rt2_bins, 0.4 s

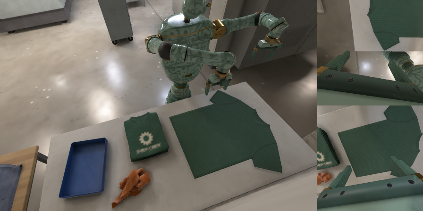R 488 8 1187, 0 0 -100, 0 100 0, 110. L 330 438 1195, 0 0 -100, -23 -97 0, 110. Base. Camera 981 -448 1853, -60 12 -79, 29 95 -7

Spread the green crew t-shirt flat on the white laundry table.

0 128 128 128 128 128 128 0 128 129 121 128 129 129 0 128 128 128
